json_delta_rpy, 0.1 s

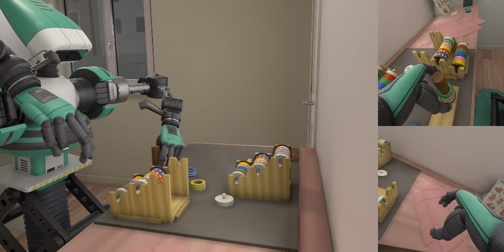R 410 -298 1090, 1 18 -98, 100 -7 0, 65, tips 15 7 124, 23 87 125, 6 87 125, -10 40 66, -22 39 59. L 370 106 927, -26 -24 -94, -69 73 0, 65, tips 15 -7 125, 24 -86 125, 6 -87 125, -10 -41 62, -21 -40 57. Base. Camera 878 -763 1260, -41 89 -20, 91 41 -4

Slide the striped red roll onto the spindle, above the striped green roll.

{"right": {"grip": 0.67}, "left": {"position": {"x": 10.8, "y": 11.6, "z": 6.5}, "rotation": {"roll": 0.2, "pitch": -0.2, "yaw": 2.6}, "grip": 0.67}}
